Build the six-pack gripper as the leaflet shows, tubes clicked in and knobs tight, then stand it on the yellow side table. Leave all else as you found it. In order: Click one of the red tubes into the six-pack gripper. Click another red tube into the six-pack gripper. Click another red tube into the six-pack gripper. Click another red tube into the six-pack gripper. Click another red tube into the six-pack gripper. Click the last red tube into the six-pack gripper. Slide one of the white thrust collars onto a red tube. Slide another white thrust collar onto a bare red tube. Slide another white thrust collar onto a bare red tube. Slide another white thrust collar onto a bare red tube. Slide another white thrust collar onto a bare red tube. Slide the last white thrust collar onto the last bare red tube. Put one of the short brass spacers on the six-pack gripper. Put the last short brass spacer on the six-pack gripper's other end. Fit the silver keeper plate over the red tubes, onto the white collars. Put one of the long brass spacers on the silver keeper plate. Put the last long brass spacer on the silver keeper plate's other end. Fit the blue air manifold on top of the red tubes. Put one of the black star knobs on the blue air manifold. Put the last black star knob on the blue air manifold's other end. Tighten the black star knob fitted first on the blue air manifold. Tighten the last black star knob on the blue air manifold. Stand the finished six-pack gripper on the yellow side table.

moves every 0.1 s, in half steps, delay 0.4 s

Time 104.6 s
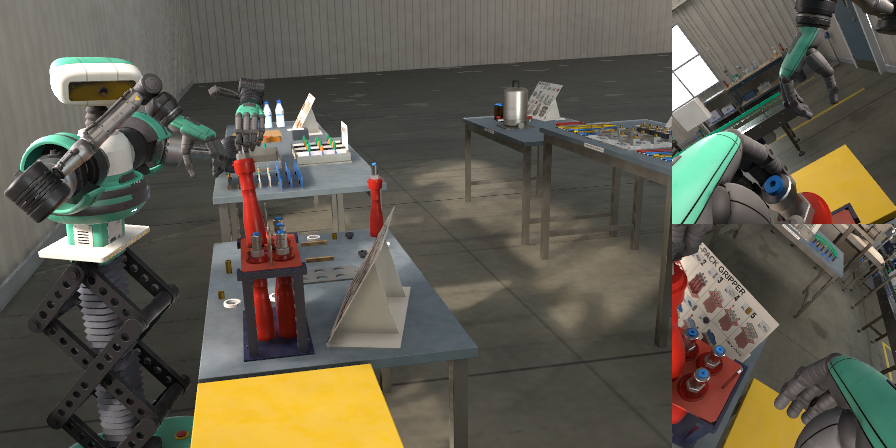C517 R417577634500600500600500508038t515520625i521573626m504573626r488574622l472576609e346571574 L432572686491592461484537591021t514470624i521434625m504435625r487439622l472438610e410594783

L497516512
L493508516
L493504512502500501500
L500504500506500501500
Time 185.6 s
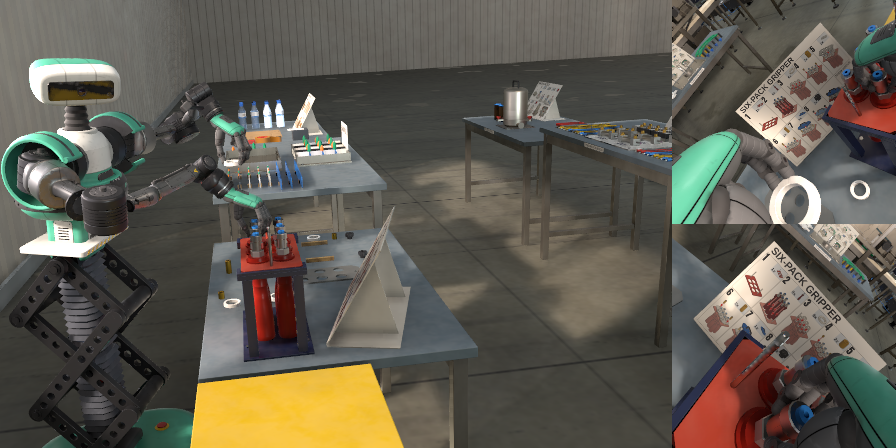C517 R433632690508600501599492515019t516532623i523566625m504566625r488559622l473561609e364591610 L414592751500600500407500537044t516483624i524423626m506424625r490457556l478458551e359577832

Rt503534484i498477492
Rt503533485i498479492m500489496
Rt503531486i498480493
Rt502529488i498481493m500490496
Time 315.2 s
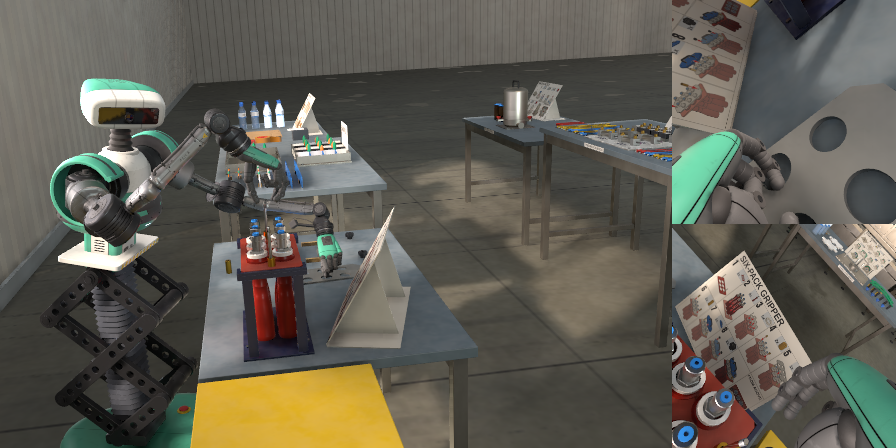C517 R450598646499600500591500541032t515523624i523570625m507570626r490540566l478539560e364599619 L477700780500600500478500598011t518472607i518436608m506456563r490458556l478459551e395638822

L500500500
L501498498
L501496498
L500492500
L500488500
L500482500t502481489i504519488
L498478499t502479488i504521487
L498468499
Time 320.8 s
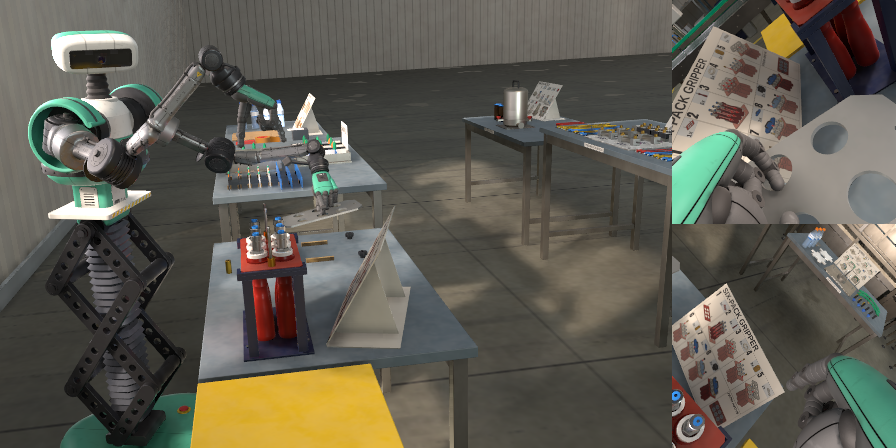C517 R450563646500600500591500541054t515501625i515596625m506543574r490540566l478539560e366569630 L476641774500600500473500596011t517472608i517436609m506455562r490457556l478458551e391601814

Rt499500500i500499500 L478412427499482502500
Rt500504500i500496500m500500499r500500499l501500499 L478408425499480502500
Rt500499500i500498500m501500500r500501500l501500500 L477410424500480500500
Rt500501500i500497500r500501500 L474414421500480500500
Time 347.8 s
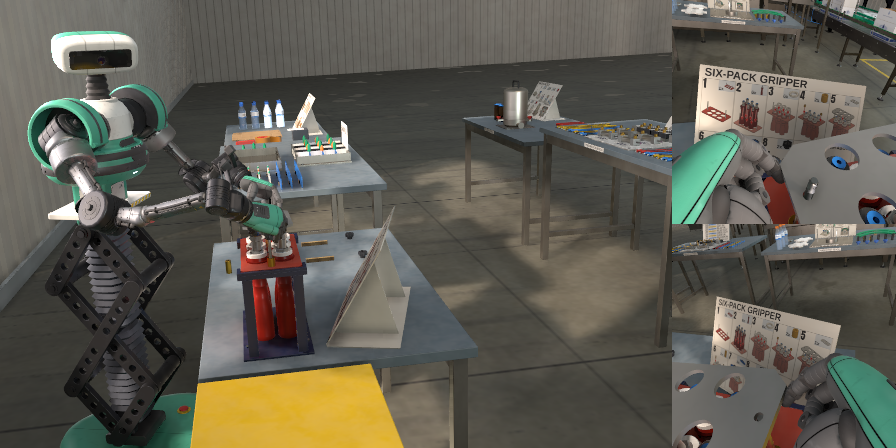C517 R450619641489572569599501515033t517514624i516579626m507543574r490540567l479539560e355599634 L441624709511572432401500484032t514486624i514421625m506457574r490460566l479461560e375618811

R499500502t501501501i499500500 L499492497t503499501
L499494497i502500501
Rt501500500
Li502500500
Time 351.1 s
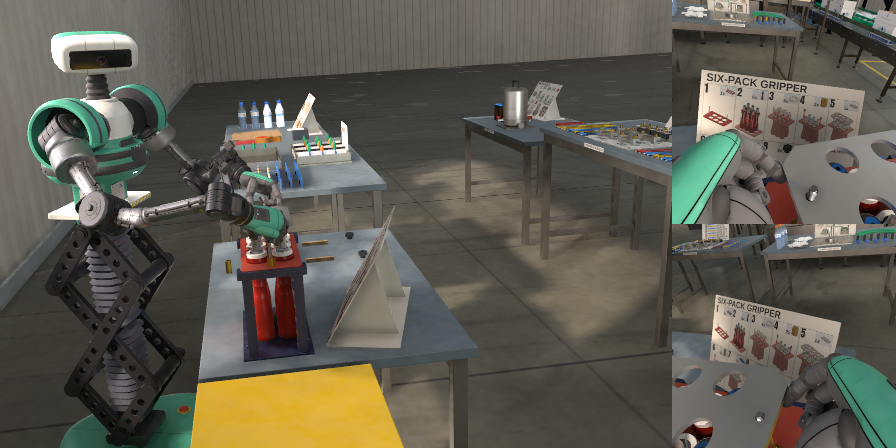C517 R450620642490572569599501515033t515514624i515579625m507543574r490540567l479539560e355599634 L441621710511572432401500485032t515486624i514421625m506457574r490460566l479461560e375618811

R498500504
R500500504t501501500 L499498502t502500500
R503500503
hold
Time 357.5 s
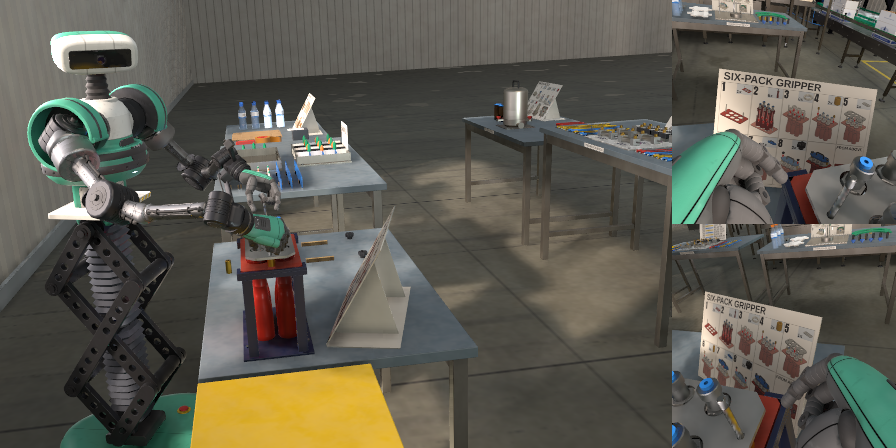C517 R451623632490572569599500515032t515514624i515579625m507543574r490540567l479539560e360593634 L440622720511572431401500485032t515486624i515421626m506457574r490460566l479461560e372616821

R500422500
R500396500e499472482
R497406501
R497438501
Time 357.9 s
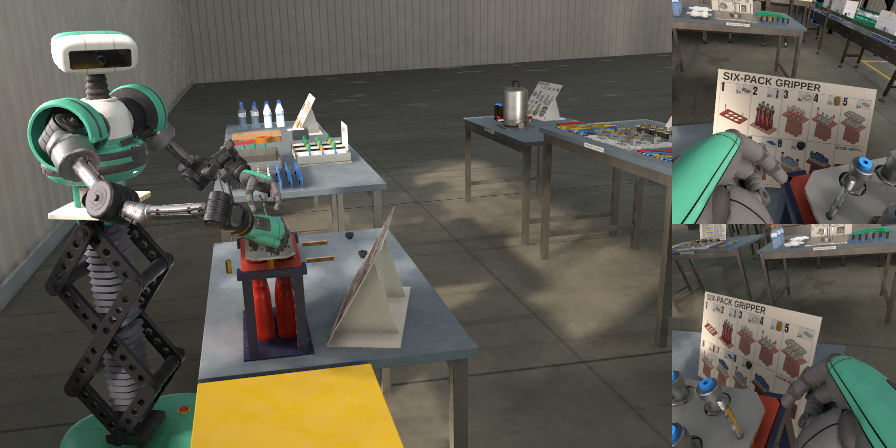C517 R451621632489572569599501515032t515514624i515579625m507543574r490540567l479539560e360593634 L440622720511572432401500485032t515486624i515421626m506457574r490460566l479461560e372616821

R500474500 L500500500
hold
R500500500
hold
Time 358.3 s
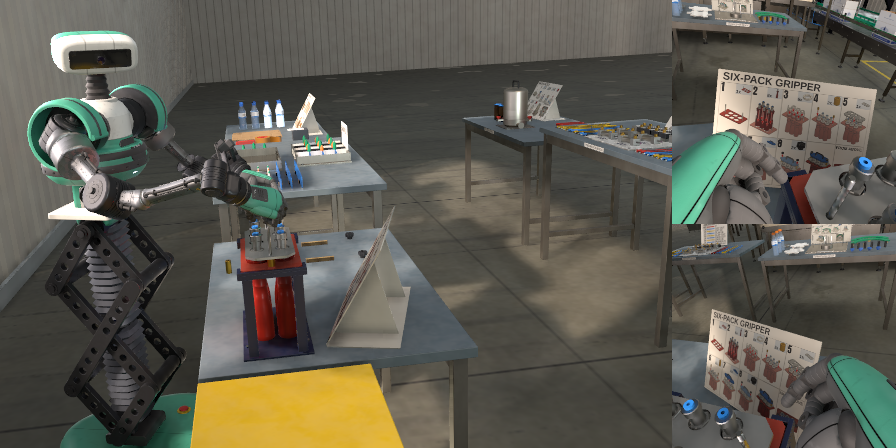C517 R451604632490572568599500515032t515514624i515579625m507543574r490540567l479539560e360588631 L440622720511572431401500485032t515486624i515421626m506457574r490460566l479461560e372616821

hold
B499502502
B494508509
B486515518
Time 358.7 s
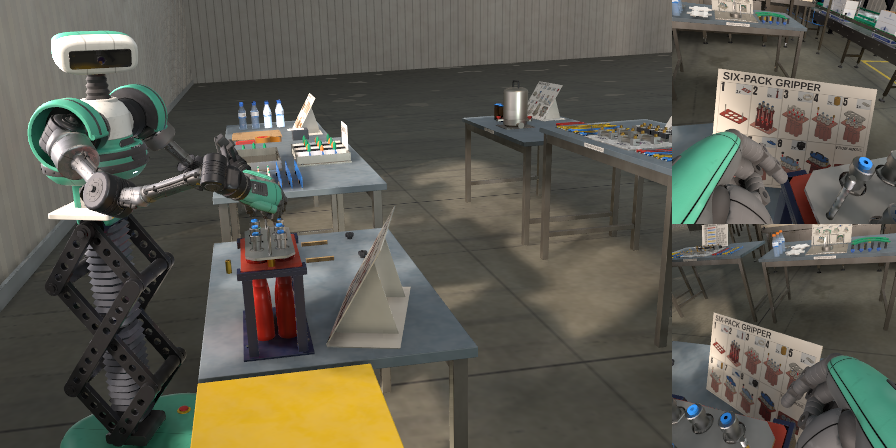C517 R451603632489572569599500515032t515514624i515579625m507543574r490540567l479539560e360587631 L440622720511572432401500485032t515486624i515421626m506457574r490460566l479461560e372616821

B479523528
B473529535
B468534542
B464536546
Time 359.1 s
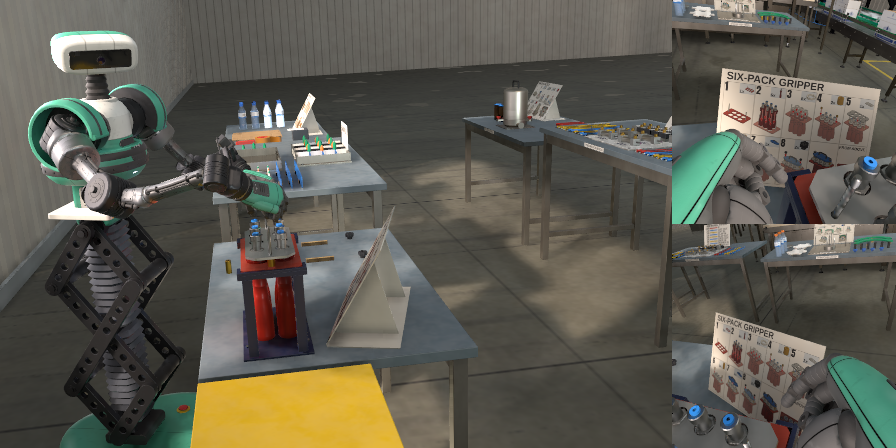C517 R452604637488572569599501517032t515514624i515579625m507543574r490540567l479539560e361587635 L439623725512572432402500482032t515485624i515421626m506457574r490460566l479461560e368616825

B463538548
B463538547
B466536544
B470531539
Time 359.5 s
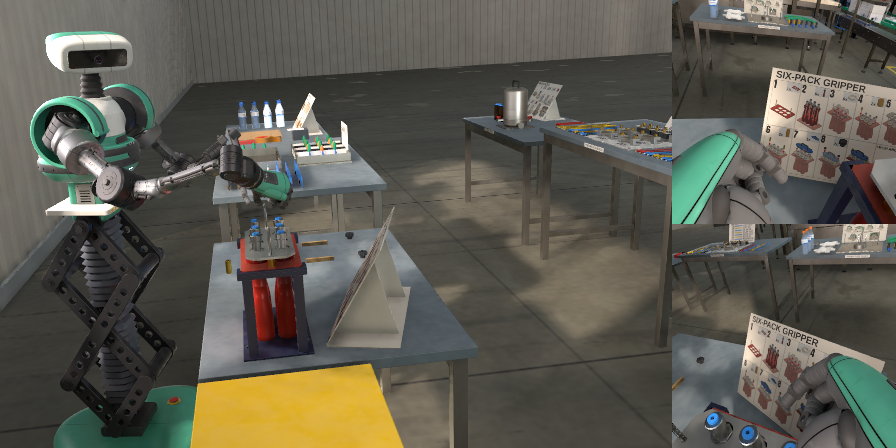C517 R452603668480572567596500528032t515514624i515579625m507543574r490540567l479539560e362587655 L429622753520572434404500472032t515485624i515421626m506457574r490460566l479461560e348616844

B476526532
B482519523
B490511513
hold
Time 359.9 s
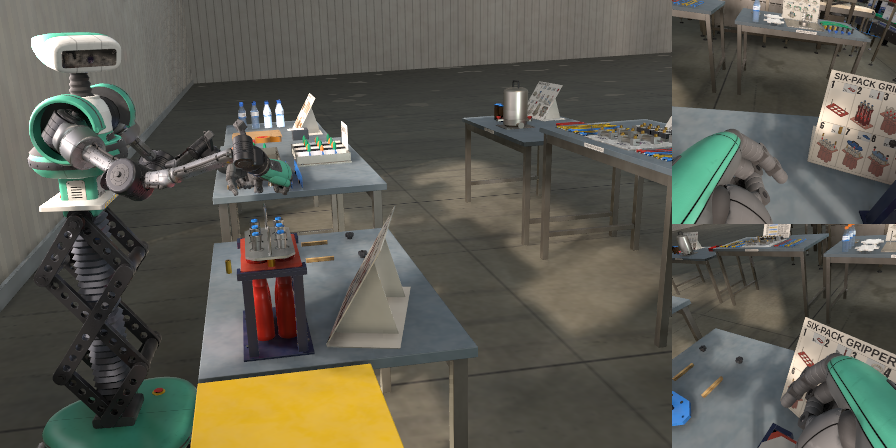C517 R448603697473572564592500538032t515514624i515579625m507543574r490540567l479539560e361587671 L416622779527572436408500461032t515485624i515421626m506457574r490460566l479461560e329616859

hold
hold
hold
hold
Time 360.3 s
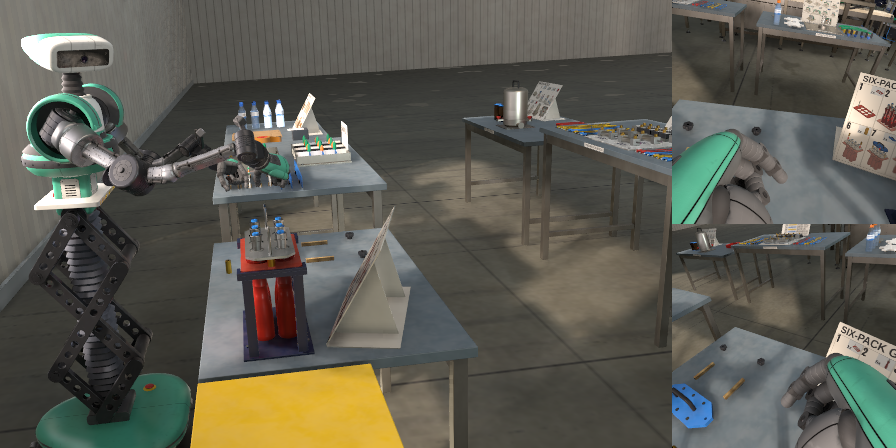C517 R445603712470572562590500543032t515514624i515579625m507543574r490540567l479539560e359587683 L408622792531572438410500456032t515486624i515421626m506457574r490460566l479461560e314616868

hold
hold
hold
hold
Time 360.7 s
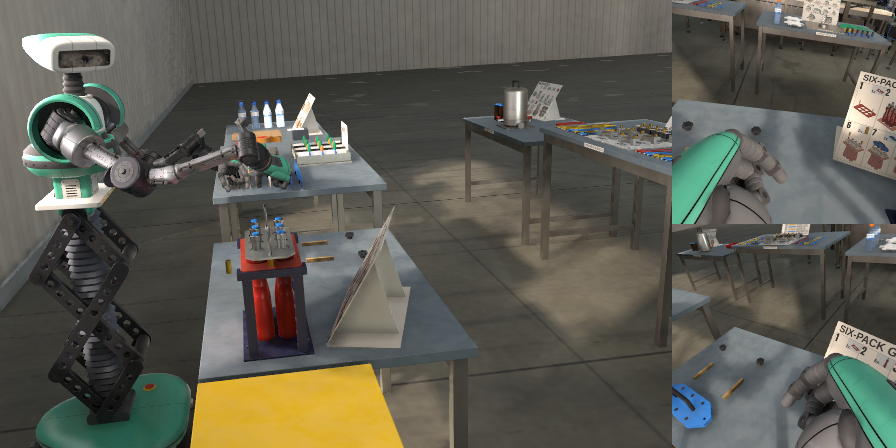C517 R445603711470572562590500543032t515514624i515579625m507543574r490540567l479539560e359587684 L409622792531572438410500456032t515486624i515421626m506457574r490460566l479461560e314616868

Rt500497501i501504501m499500504
Rt500489501i503511501m498505521
Rt500482500i504521500m498527543
Rt501481499i505520499m500552545
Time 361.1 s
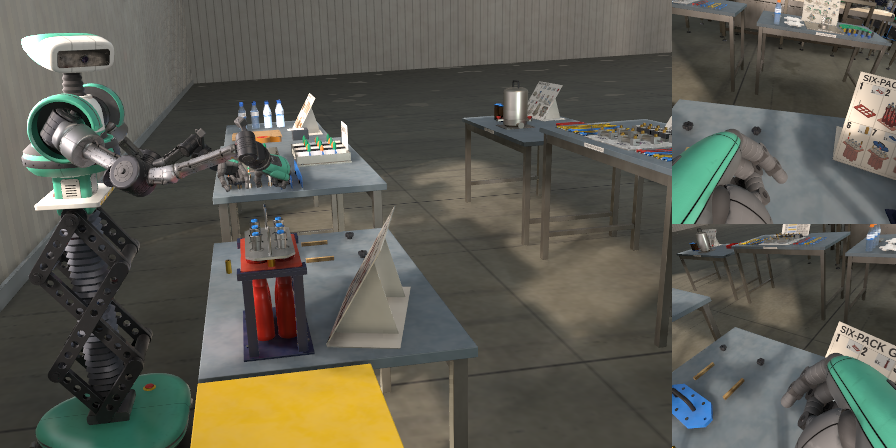C517 R445603711470572562590500543032t515514624i515579625m507543574r490540567l479539560e359587683 L409622792531572438410500456032t515486624i515421626m506457574r490460566l479461560e314616868

Ri504512499m501552530
Rt500489498i505507498m501538509
Rm501519500
Ri502503499
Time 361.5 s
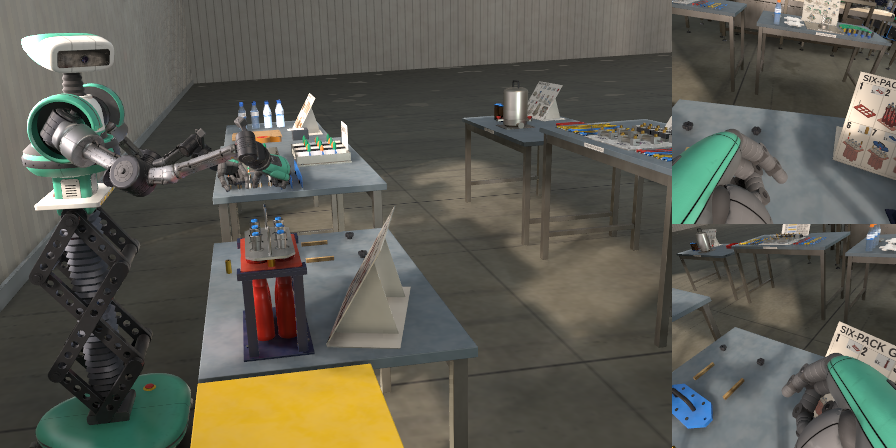C517 R445603711470572562590500543069t515498625i519599626m505566616r490540567l479539560e359587683 L409622792531572438410500456032t515486624i515421626m506457574r490460566l479461560e314616868

hold
R498502505498500499500t500503501i500498500m500497500 L500492500
R487524536493498495500t500508501i500492500m500491500 L500460500
R475546567486496492500t500511501i500489500m500488500 L500424500
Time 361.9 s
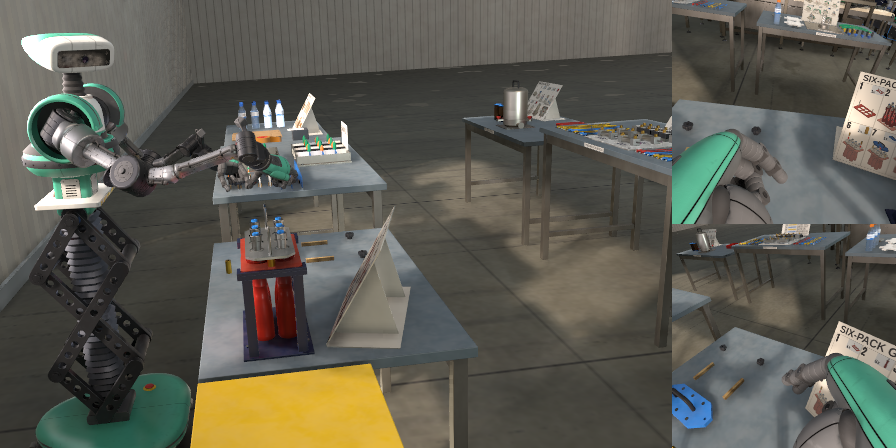C517 R445603711470572562590500543096t515488623i523603625m506605625r490540567l479539560e359587683 L409622792531572438410500456032t515486624i515421626m506457574r490460566l479461560e314616868

R468562588483494490500t500511501m500488500 L500402500
R466560592481492487500t500512500i501492499m500488500 L498398499
R466562592483492488500t500512500i500488500m500488500 L500398500e553468495
R466562592483494488500t500511500i500487500m500488500 L500406500
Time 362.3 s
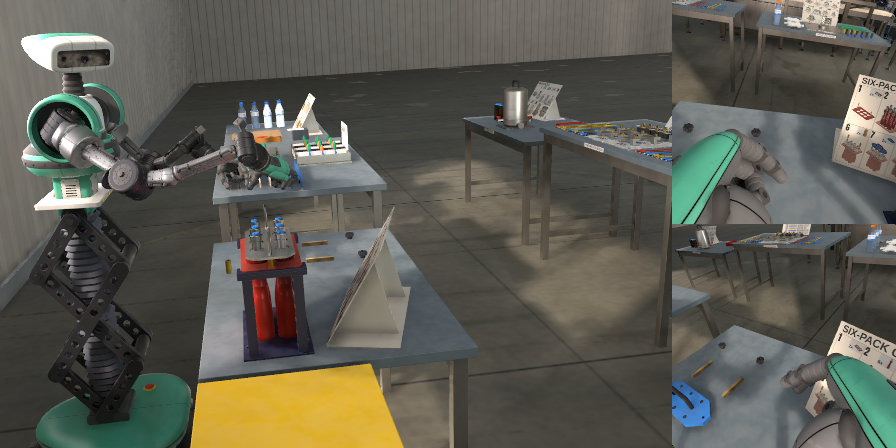C517 R444606715471574560590500544091t515493624i523597626m506600625r490540567l479539560e358590683 L409617792531572438410500456032t515486624i515421626m506457574r490460566l479461560e315615868

R467564590483494488500t500512500i500487500m500488500 L500438500
R466564592481494487500t500511500i500495500m500493500
R466562592481494489500i500495500m500495500
R467562590481494489500t500502500i500497500m500497500
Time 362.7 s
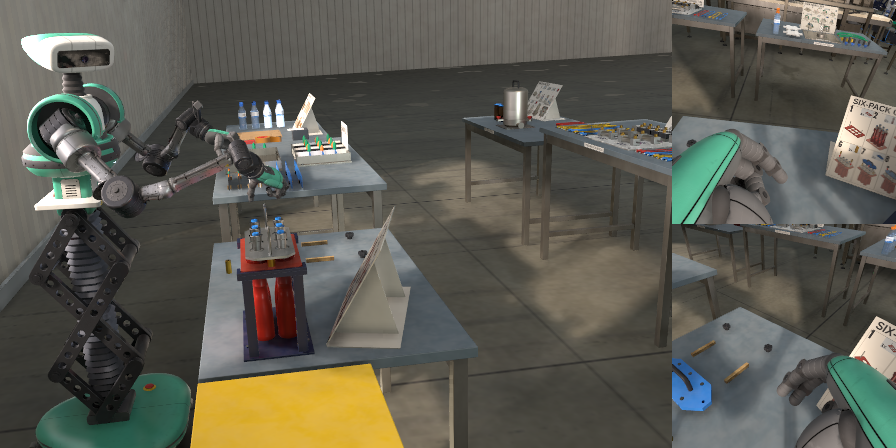C517 R436620735475585547587499549059t515509624i523582625m506583625r490540567l479539560e349603685 L409595792531572438410500456032t515486624i515421626m506457574r490460566l479461560e327609866

R467562590483494488500t500499500i500499500m500499500
R467564590483494488500t501504499i500498499m500497499r500500499l500500499
R467562590481494487500t500502500i500499500m500499500l500501500
R467562590481494487500t500504500i500498500m500498500 L500498500
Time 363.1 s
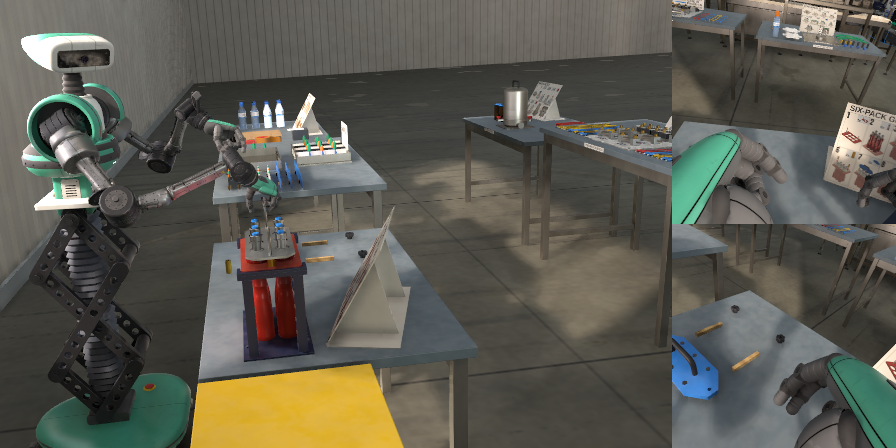C517 R431632750480591536585498552042t515519624i524575625m506575625r490540567l479539560e346609688 L408592791531572438410500456032t515486624i515421626m506457574r490460566l479461560e329608866

R465562589481494487500t500508499i500496500m500496499r500500498l500500498
R467564590481494487500t500499500i500501500m500501500r500500501l500499500
R467564590481494487500i500501500r500500501
R467564590483494488500m500503501r500500501l500500501
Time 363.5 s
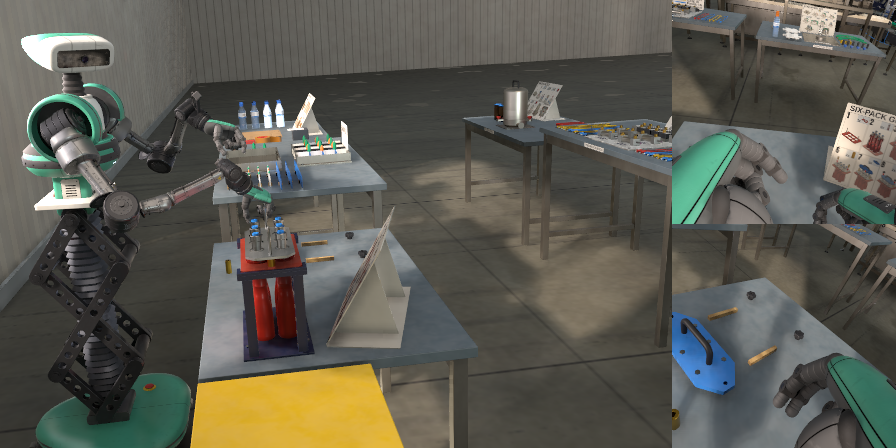C517 R423646770487597522583498556037t515521624i524573625m506573625r490540566l479539560e344615696 L408592791531572438410500456032t515486624i515421626m506457574r490460566l479461560e329608866

R467564590483494488500
R467566584483494488500
R475568561487496490500
R487564536492498494500 L500500500
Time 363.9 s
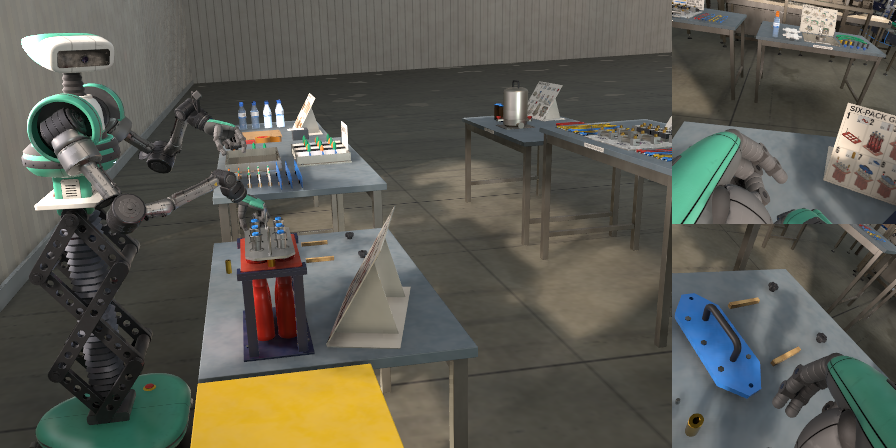C517 R417659788494599510580499560038t515521624i524573625m506574625r490540566l479539560e343619707 L409592792531572438410500456032t515486624i515421626m506457574r490460566l479461560e329608866

R494544513
hold
hold
hold
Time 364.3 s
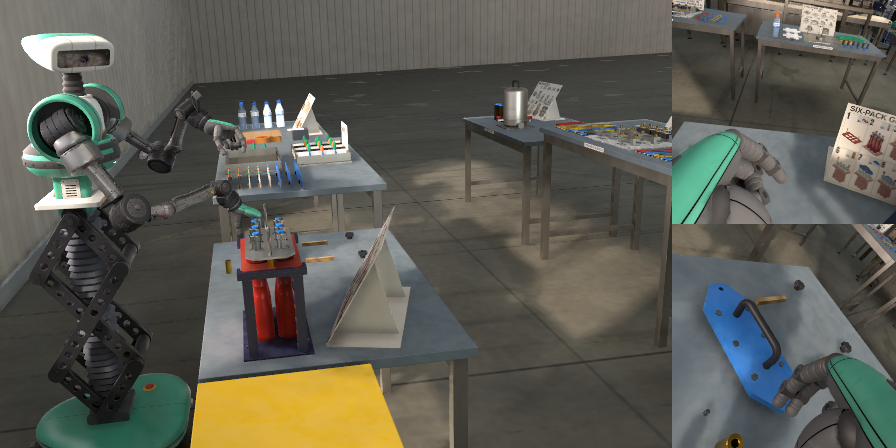C517 R412672801499600500578500563039t515520624i524573625m506574625r490540566l479539560e341621718 L408592792531572438410500456032t515486624i515421626m506457574r490460566l479461560e329608866

hold
R492530499
R486560498
R484572497
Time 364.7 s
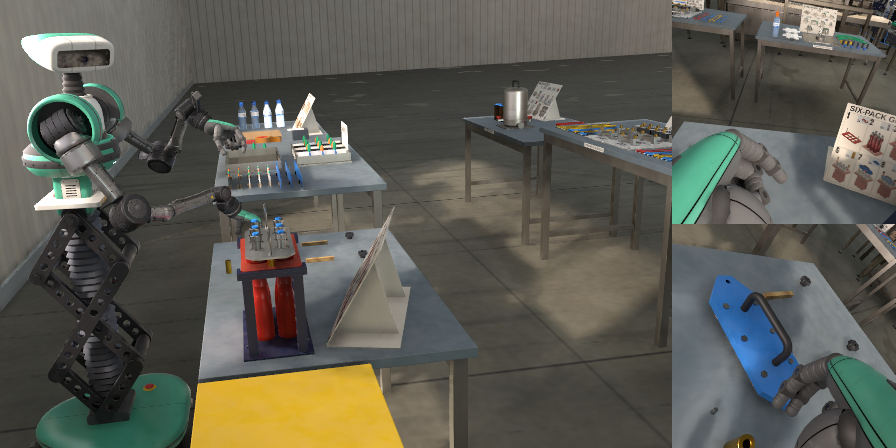C517 R412675801500600500578500563039t515520624i524573625m506574625r490540566l479539560e341622719 L409592791531572438410500456032t515486624i515421626m506457574r490460566l479461560e329608866

R492556499
R498542499
R500532500
R500518500
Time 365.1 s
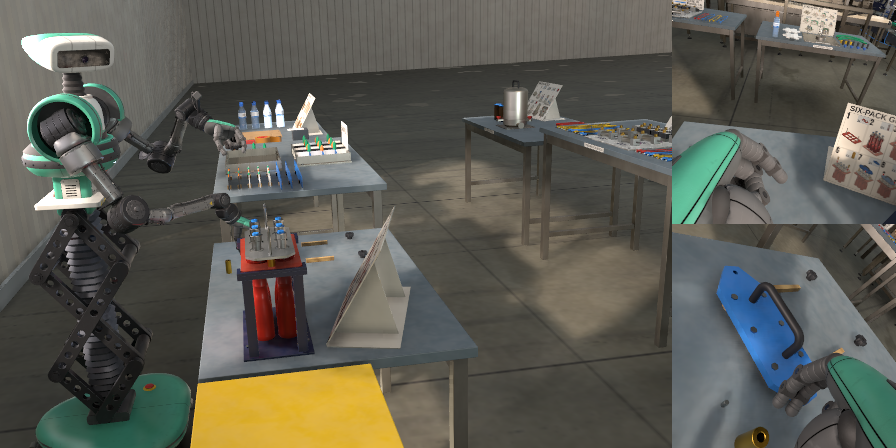C517 R410682801499600500578501563039t515520624i524573625m506574625r490540566l479539560e340623719 L409592792531572438410500456032t515486624i515421626m506457574r490460566l479461560e329608866

hold
hold
hold
Rt500506500i500496500m500495500
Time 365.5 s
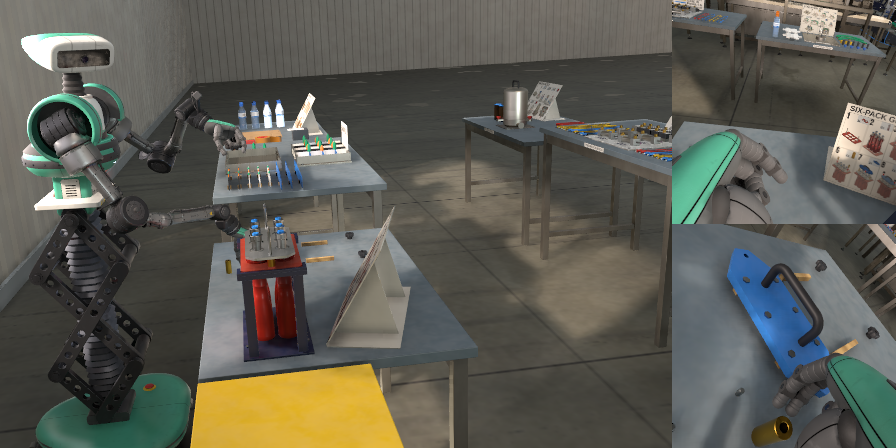C517 R409691801500600500578500563039t515520624i524573625m506574625r490540566l479539560e338623721 L409592792531572438410500456032t515486624i515421626m506457574r490460566l479461560e329608866

R501502498
Ri500496500m500495500
Rt500504500i500496500m500495500
Rt500504500i500496500m500495500
Ri500496500m500495500
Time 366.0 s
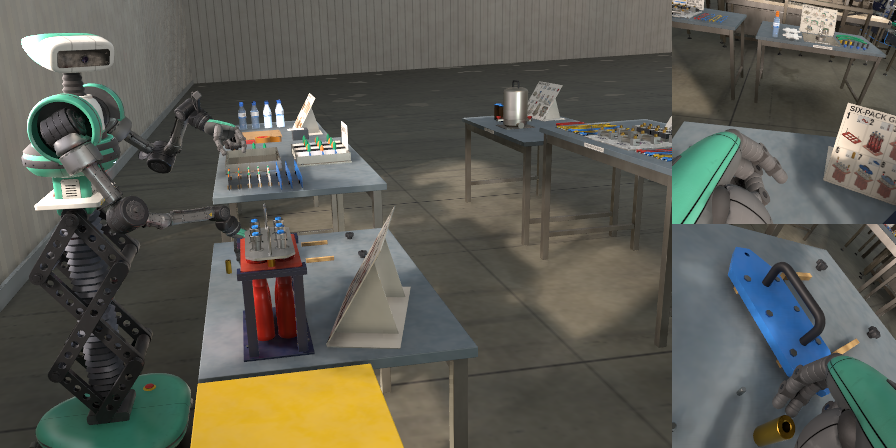C517 R409691801500600500578500563032t515524624i524570625m506570625r490540566l479539560e338623721 L409592792531572438410500456032t515486624i515421626m506457574r490460566l479461560e329608866

Rt500504500i500496500m500495500
Rt500504500i500496500m500495500
Rt500504500i500496500m500495500
Rt500504500i500496500m500495500
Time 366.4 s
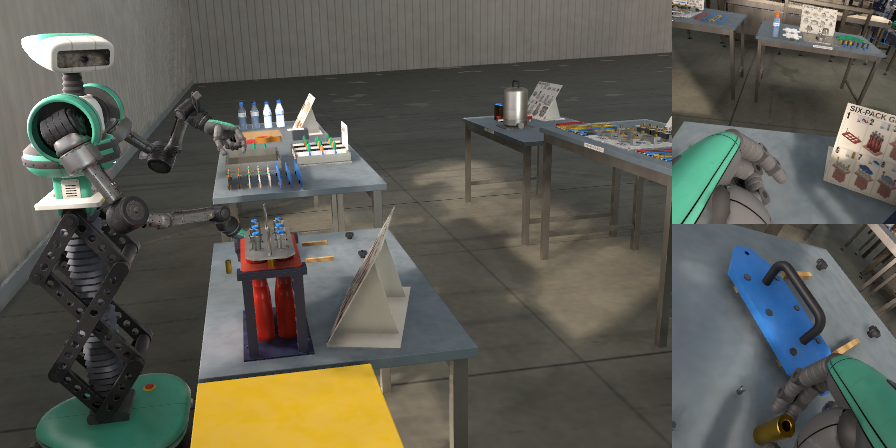C517 R409691800500600500578500563022t515528624i524565625m506565625r490540566l479539560e338623721 L409592792531572438410500456032t515486624i515421626m506457574r490460566l479461560e329608866

Rt500499500i500496500m500497500
Rt500503499i500499500m500498499
Rt501510497i499497499m500496498r500500498l500500498
Rt502518495i499495498m500494497r500500497l501500497
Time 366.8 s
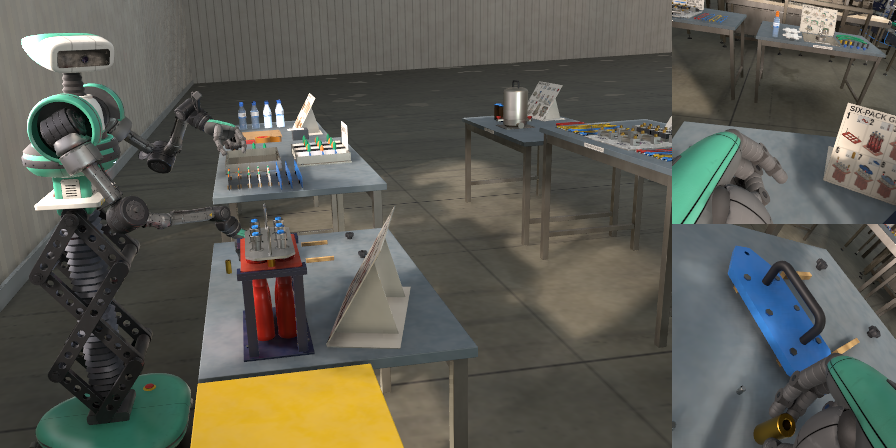C517 R409691800500600500578500563014t515531625i524561625m506559626r490540566l479539560e338623721 L409592792531572438410500456032t515486624i515421626m506457574r490460566l479461560e329608866

R500494500t502518494i499493497m500493496
R500486500i499491497m500492496r500500497l501501497
R499462497t501516495m499491496r500500497
R500430496l501500498
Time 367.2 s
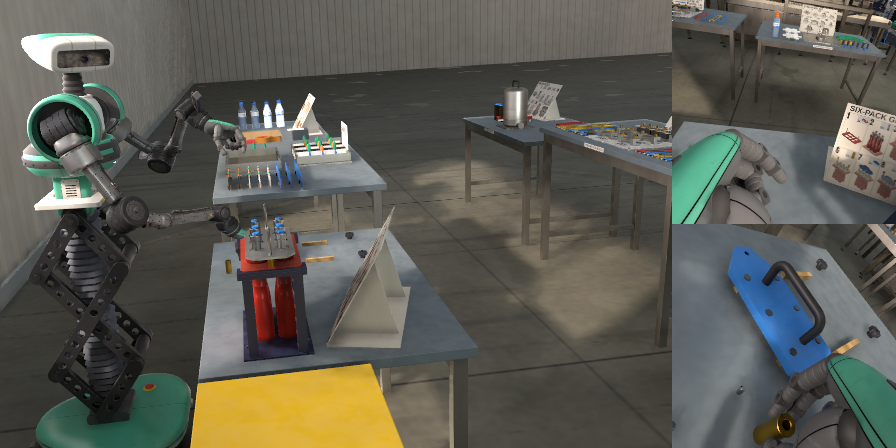C517 R409691800500600500578500563012t515533624i524561625m506558625r490540564l479539558e338623721 L409592792531572438410500456032t515486624i515421626m506457574r490460566l479461560e329608866

R499408478501502498500r500500497l500500498
R498408449500506500500
R498418420500510500500m500493497r500501497l500500498e496492424
R501422409500512500500e494488419
